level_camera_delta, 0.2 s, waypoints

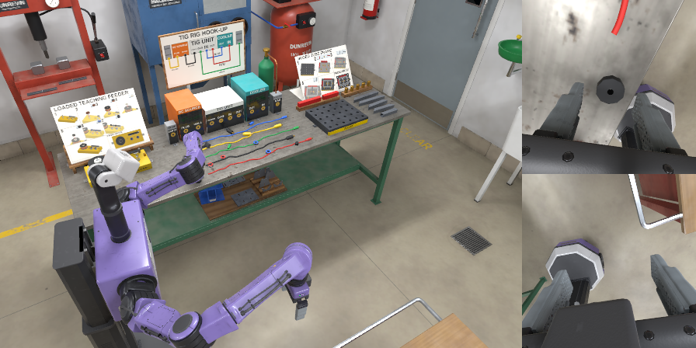R 103 1075 647, 0 100 0, 34 0 -94, 94. L -316 1298 1497, 0 100 0, 63 0 -77, 58. Base. Camera 2197, 0 65 76, 100 0 0

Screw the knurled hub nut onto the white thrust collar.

R500500500 L499507499500496500500 B500500500
